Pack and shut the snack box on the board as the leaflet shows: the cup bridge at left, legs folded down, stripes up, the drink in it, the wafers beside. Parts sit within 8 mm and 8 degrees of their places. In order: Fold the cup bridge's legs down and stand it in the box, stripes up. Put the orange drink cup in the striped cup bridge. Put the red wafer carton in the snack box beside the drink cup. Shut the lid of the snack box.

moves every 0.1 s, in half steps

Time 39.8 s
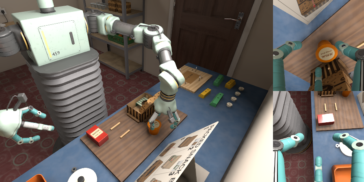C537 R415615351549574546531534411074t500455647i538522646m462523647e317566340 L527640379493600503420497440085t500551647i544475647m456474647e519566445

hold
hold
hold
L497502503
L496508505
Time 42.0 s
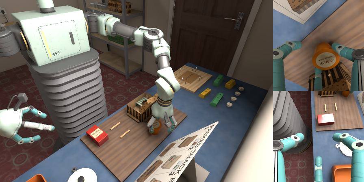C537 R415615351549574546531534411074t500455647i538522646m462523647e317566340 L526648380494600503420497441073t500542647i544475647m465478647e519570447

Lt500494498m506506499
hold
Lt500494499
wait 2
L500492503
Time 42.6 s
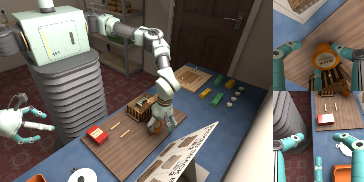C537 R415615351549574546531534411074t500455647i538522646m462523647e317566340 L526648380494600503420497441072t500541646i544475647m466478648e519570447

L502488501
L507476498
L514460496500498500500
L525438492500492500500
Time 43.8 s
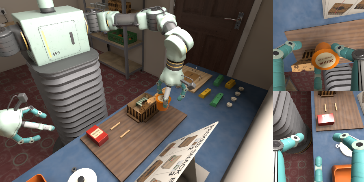C537 R415615351549574546531534411074t500455647i538522646m462523647e317566340 L532608387496600499468498405072t500541646i544475647m466478648e524549456

L442422616500416500500
L434454627500416500500
L429486629500416500500
L432522628499414502500
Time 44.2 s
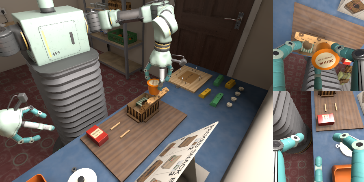C537 R415615352549574546531534411074t500455647i538522646m462523647e317566340 L522602405497600497512497401071t500541646i544475647m466478648e529545475

L437552622499414502500
L449584611497414503500
L459604596497416503500
L470614579497422503500
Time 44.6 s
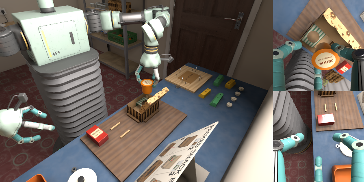C537 R415615352549574546531534411074t500455647i538522646m462523647e317566340 L515614421499600494554496416071t500541646i544475647m466478648e532554492

L480610564497428503500
L487590547499442504500
L494566532499458502500
L496538517499476502500
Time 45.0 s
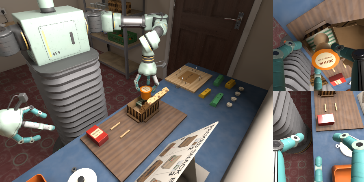C537 R415615352549574546531534411074t500455647i538522646m462523647e317566340 L513628428499600493576496435071t500540646i544475647m466478648e532564500

hold
hold
hold
hold
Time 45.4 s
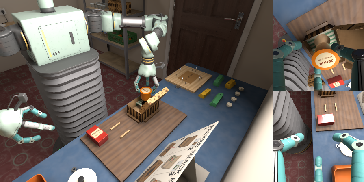C537 R415615352549574546531534411074t500455647i538522646m462523647e317566340 L513630429499600493578496438071t500540646i544475647m466478648e532566501

hold
hold
hold
hold
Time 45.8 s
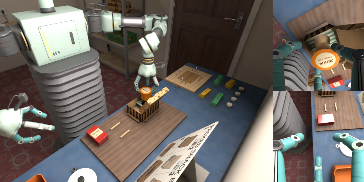C537 R415615352549574546531534411074t500455647i538522646m462523647e317566340 L513630429499600493578496438071t500540646i544475647m466478648e532566501

hold
L500504500
L500512500
L503528500
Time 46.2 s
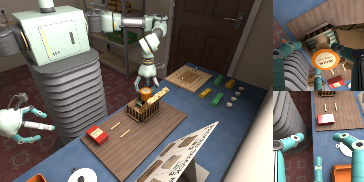C537 R415615352549574546531534411074t500455647i538522646m462523647e317566340 L513631429499600493578496438071t500540646i544475647m466478648e532566501

L504542501
L506552502
L506558502
L504556501
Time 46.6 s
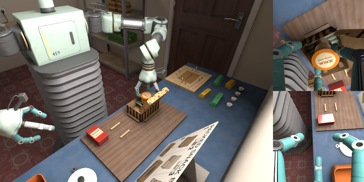C537 R415615352549574546531534411074t500455647i538522646m462523647e317566340 L514639429499600493578496438071t500540646i544475647m466478648e532570501

L502554501
L500544503
L500536503
L500524503
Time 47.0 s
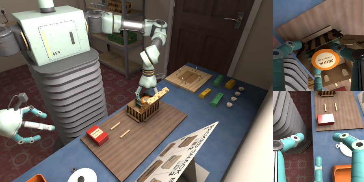C537 R415615352549574546531534411074t500455647i538522646m462523647e317566340 L514647429499600493578496438071t500540646i544475647m466478648e531574500

L499514502
hold
hold
hold
Lt500509500m494496500
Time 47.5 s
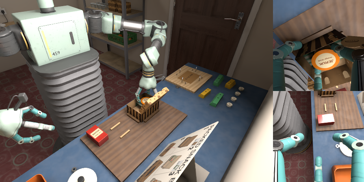C537 R415615352549574546531534411074t500455647i538522646m462523647e317566340 L514648429499600493578496438071t500540646i544475647m466478647e531575500

L499498502500498500500t500514500m491495500
Lt500514500m491495500
L499498502t500506500m496498500
Lt500498500m500501499
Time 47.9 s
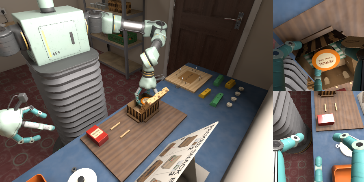C537 R415615352549574546531534411074t500455647i538522646m462523647e317566340 L514648429499600493579496438087t500554646i544475647m458474648e531575500

Lt500493500m502502499
hold
Lt500497500m500501500
Lt500500501m500501500
Lt500501500
hold
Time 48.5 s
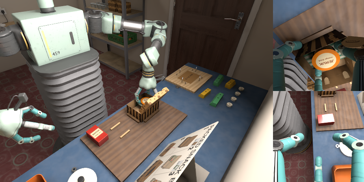C537 R415615352549574546531534411074t500455647i538522646m462523647e317566340 L514648429499600493579496438081t500549647i544475647m459476647e531575500

hold
L499492502t500498500i498501500m502502500
L497484503t500494499i493504499m506504499
L497470503t500498500i498501500m501501500
L495456503502498501500t500501500m497498500
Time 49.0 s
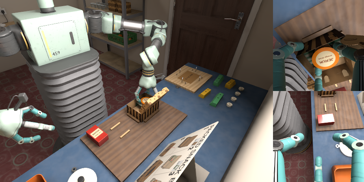C537 R415615352549574546531534411074t500455647i538522646m462523647e317566340 L514646429499600493579496438075t500546646i540477646m462478647e531575500

L485440496505492504500
L476430482508484506500t500502500m497499500
L454428462512472510500m499500500
L436432439517464514500
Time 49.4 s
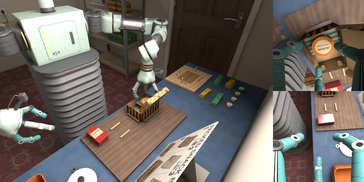C537 R415615352549574545531534411074t500455647i538522646m462523647e317566340 L510636426496600497584502446079t500548646i541476647m459476647e532571496

L416446417520456517500
L400462401523452516500
L389480389526448516500
L384494386527448515500
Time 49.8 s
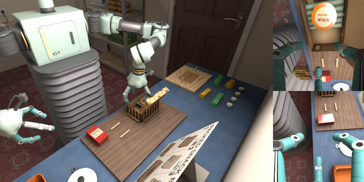C537 R415615351549574546531534411074t500455647i538522646m462523647e317566340 L495631411487599507594514469079t500548646i541476647m459476647e530570475

L384504383530448514500
L385510381530448514500
L388516378531448513500
L392522376531448510500
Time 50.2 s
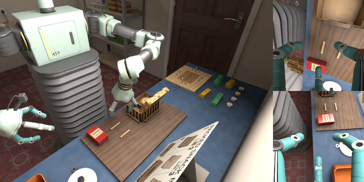C537 R415615351549574546531534411074t500455647i538522646m462523647e317566340 L478632392477596518597524499079t500548646i541476647m459476647e521575450

L398528379532450508500
L406534385532454506500
L418538401530458504500
L433536421526466503500
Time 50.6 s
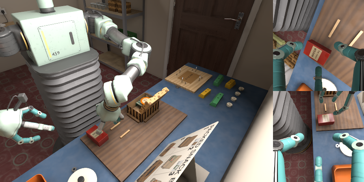C537 R415615351549574546531534411074t500455647i538522646m462523647e317566340 L463638375468591528593525527079t500548646i541476647m459476647e504579429

L454530446517474501500
L472524469510484501500
hold
hold
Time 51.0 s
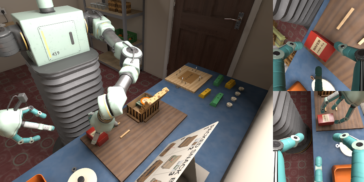C537 R415615351549574546531534411074t500455647i538522646m462523647e317566340 L458641369465588531590523537079t500548646i541476647m459476647e493581421

L499500502500498500500
L499498502
hold
hold
L499502504
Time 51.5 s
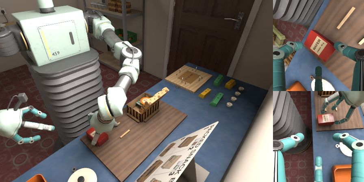C537 R415615351549574546531534411074t500455647i538522646m462523647e317566340 L458642369465588530590523537079t500548646i541476647m459476647e493581420

L499508504
L499518507
L498528509
L498532509
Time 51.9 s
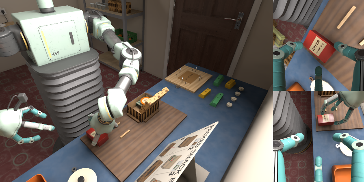C537 R415615351549574546531534411074t500455647i538522646m462523647e317566340 L458644369465588530590523537079t500548646i541476647m459476647e493583420

L496532507
L498526506
L498518506
hold
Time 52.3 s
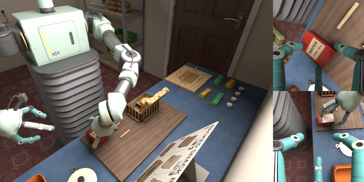C537 R415615351549574546531534411074t500455647i538522646m462523647e317566340 L458649370465588530590523537079t500548646i541476647m459476647e492586421

L499504504
hold
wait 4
L499496504
L501496506
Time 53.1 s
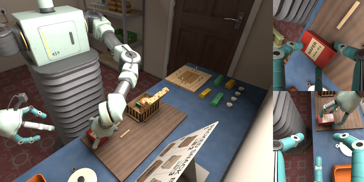C537 R415615351549574546531534411074t500455647i538522646m462523647e317566340 L458650370465588530590523537079t500548646i541476647m459476647e492586421

hold
hold
hold
hold
Lt500490501i510494500m507504501
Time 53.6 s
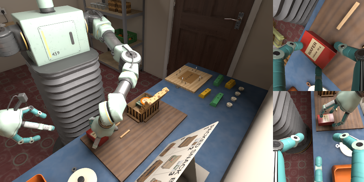C537 R415615351549574546531534411074t500455647i538522646m462523647e317566340 L458650370465588530590523537079t500548646i541476647m459476647e492586421

hold
Lt500492500i510494499m507504500
Li507496500m508504500
Lt500497499i505497500m508505499
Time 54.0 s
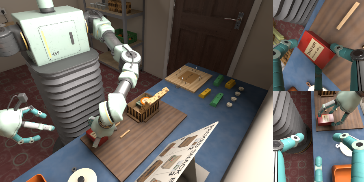C537 R415615351549574546531534411074t500455647i538522646m462523647e317566340 L458650370465588530590523537077t500539647i552470647m465479647e492586421

Lt500495498i504498500
Lt500494498i504498500
Lt500493498
Lt500492499i503498501m505505499
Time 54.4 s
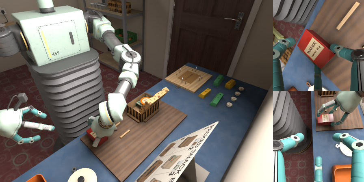C537 R415615351549574546531534411074t500455647i538522646m462523647e317566340 L458650370465588530590523537079t500538646i558467647m468479648e492586421

Li503498500
hold
hold
L499494504
L501490506
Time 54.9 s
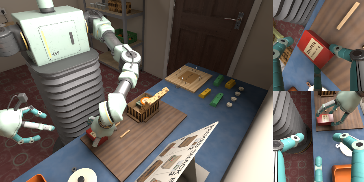C537 R415615351549574546531534411074t500455647i538522646m462523647e317566340 L458649370465588530590523537081t500536646i560465647m468478648e492586421

L506480508498500499500
L514470514495500496500
L530456530491500490500
L547446547483498483500
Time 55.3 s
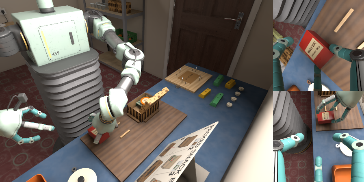C537 R415615351549574546531534411074t500455647i538522646m462523647e317566340 L460645372467590528591521537081t500536646i560465647m468478648e495584423

L567436566478498476500e595472579
L580430582473498473500e603468596
L588426591472500469500
L590424595470500467500
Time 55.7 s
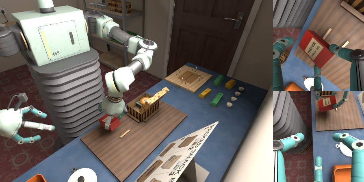C537 R415615352549574546531534411074t500455647i538522646m462523647e317566340 L473635383481597514593513535081t500536646i560465647m468478648e511580437

L591422597470500467500
L591426597470500467500
L594436599470500467500
L596452601470500467500
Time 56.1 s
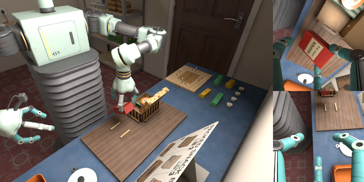C537 R415615351549574546531534411074t500455647i538522646m462523647e317566340 L488625397498600498594502534081t500536646i560465647m468478648e524571456

L592470600472500469500
L585486592475500471500
L566496573479500478500
L547500552487500484500
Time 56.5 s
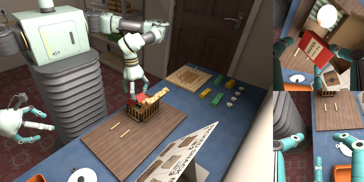C537 R415615352549574546531534411074t500455647i538522646m462523647e317566340 L501623410513598484594493534081t500536646i560465647m468478648e531568476

L526500532
hold
L505498507500500497500
hold
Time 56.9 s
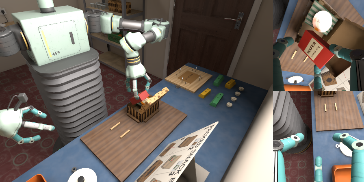C537 R415615351549574546531534411074t500455647i538522646m462523647e317566340 L503623412516597483593491535081t500536646i560465647m468478648e532568481

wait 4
L499498502
L500498500
hold
hold
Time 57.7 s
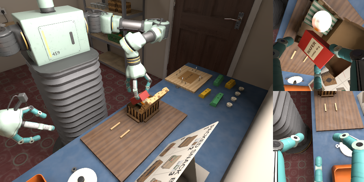C537 R415615351549574546531534411074t500455647i538522646m462523647e317566340 L503623412516597483593491535081t500536646i560465647m468478648e532568481

hold
L497504503499500502500
L497514503
L495528503
L495542503500500503500
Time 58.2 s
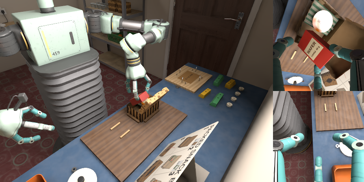C537 R415615352549574546531534411074t500455647i538522646m462523647e317566340 L503625412516597483593491535081t500536646i560465647m468478648e532569482

L492552504
L492558504
L490556502500502503500
L491554505
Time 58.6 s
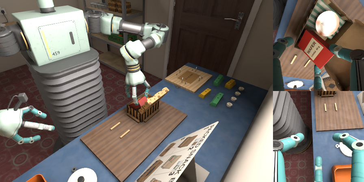C537 R415615351549574546531534411074t500455647i538522646m462523647e317566340 L502633412514598483594492535081t500536646i560465647m468478648e531575482

L492544504
L495536503
L496524502
hold
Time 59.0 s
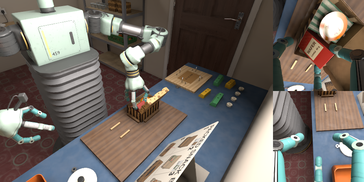C537 R415615352549574546531534411074t500455647i538522646m462523647e317566340 L501640412513598483594493534081t500536646i560465647m468478648e530579482

L497506503
hold
hold
hold
Lt500511500i503499500m491495500
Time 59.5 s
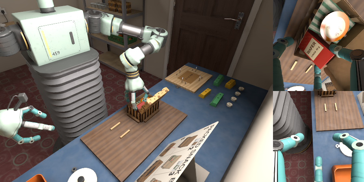C537 R415615351549574546531534411074t500455647i538522646m462523647e317566340 L501641412513598483594493534081t500536646i560465647m468478648e530580482

Lt500515501m490494501
Lt500518501i503499500m490494500
Lt500513499i502498500m492496499
Lt500504499i502498500m496500499
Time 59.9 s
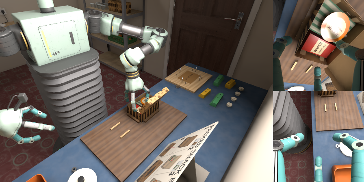C537 R415615352549574546531534411074t500455647i538522646m462523647e317566340 L501641412513598483594493534104t500555647i564464647m457472648e530580482

Lt500498500i502498500m498501499
Li503499500m499502499
Lt500498500i503499500
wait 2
R515500507 L500492503
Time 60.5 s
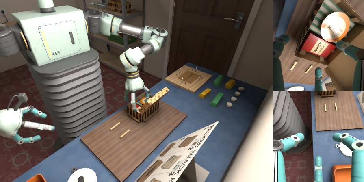C537 R415615352549574546531534411074t500455647i538522646m462523647e317566340 L501641412513598483594493534107t500553647i568461647m455474647e530580482

R532504511498500499500 L499484504
R567512519497498497500 L502468507
R599520528497498495500 L507456514
R631528536497496495500 L522446526494500501500
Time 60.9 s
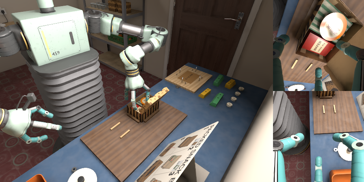C537 R423617353550574545532533411074t500455647i538522646m462523647e324568337 L501638413513598483594493534107t500553647i568461647m455474647e530578482

R650532544495496493500 L541442542490502502500
R662532549495496493500e657532464 L568444565483502504500
R665530554494498492500 L593448582478504508500
R667524558495498491500 L611454598475504508500
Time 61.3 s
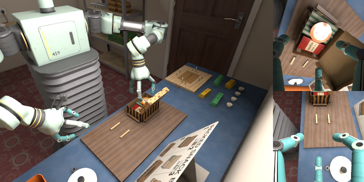C537 R446622359551573545535530411074t500455647i538523646m462523647e346573331 L509629420511597477594497533107t500553647i568461647m454474647e532574498

R668518561495498491500 L623458605472506508500
R666514563495496491500 L626458608471506507500
R665508564494496492500 L628458606471506507500
R664502566494496492500 L620458600474504507500
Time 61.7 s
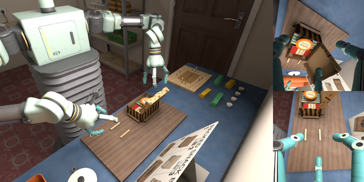C537 R472625369553572544538526411074t500455647i538523646m462523647e371577331 L528624436506593463595506530107t500553647i568461647m454474647e525569528

R661496569494498492500 L609460591475504505500
R660488573495498491500 L583466572481502505500
R656482578495498491500 L559474551485502503500
R649474580496496492500 L533482530t500499500
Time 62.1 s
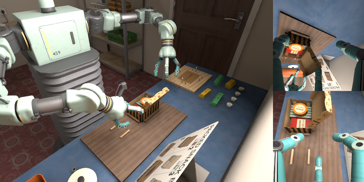C537 R497624379555571543541522411074t500455647i538523646m462523647e396578338 L543619447502588452595513527107t500553647i568461647m454474647e518564542

R640470582495498493500
R618470577497498495500
R596472569497500495500
R565480554
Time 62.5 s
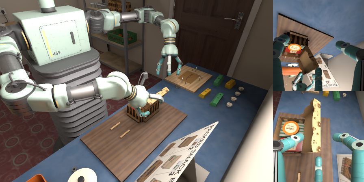C537 R518621391556571543543520412074t500455647i538523646m462523647e415576349 L545618449502587451595513527106t500552647i568461647m454474647e517564544

R540484536
R517490520
hold
hold
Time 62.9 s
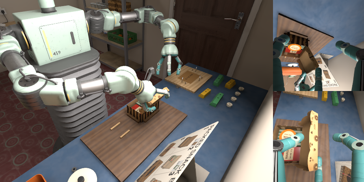C537 R523619396557570542543519411074t500455647i538523646m462523647e421575353 L545618449502587451595513527106t500552647i568461647m454474647e517564544

hold
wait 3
R493496499 L496498499
hold
hold
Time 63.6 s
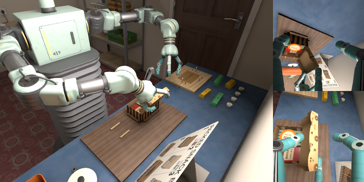C537 R523619396557570542543519411074t500455647i538523646m462523647e420575353 L545618449502587451595513527106t500552647i568461647m454474647e517564544

L496496499
R494498501
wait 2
R495496503500498500500
R491492508
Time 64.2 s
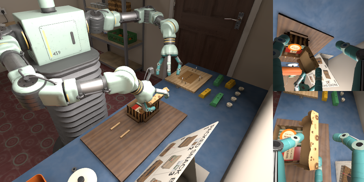C537 R522619396557570542543519412074t500455647i538523646m462523647e420575353 L545618449502587451595513527106t500552647i568461647m454474647e517564544

R482484516
R470478527499498502500
R458474538
R448474547497498503500
